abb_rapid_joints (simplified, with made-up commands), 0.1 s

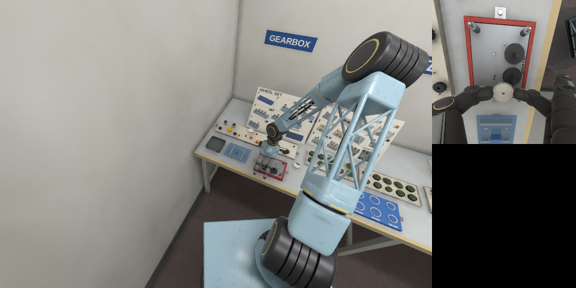R joints 35 48 24 119 -47 25 -124, 582 -132 37, -4 1 -100, -88 48 4, 35, tips 0 -32 158, 30 110 169, 0 27 160, -30 106 170. Torso joints 599. Base. Camera 16 199 930, 63 -3 -78, -5 -100 0
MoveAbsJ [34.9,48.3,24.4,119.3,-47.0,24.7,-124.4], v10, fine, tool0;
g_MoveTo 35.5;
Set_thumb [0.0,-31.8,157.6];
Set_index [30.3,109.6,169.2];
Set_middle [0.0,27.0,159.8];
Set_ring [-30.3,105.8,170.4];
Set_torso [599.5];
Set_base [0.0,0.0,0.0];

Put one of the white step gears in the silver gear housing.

MoveAbsJ [34.6,48.8,24.0,119.1,-47.3,24.4,-124.3], v20, fine, tool0;
g_MoveTo 20.7;
Set_thumb [0.0,-29.1,156.8];
Set_index [30.3,113.6,166.1];
Set_middle [0.0,23.0,158.4];
Set_ring [-30.3,105.9,170.3];
Set_base [0.3,0.0,0.0];
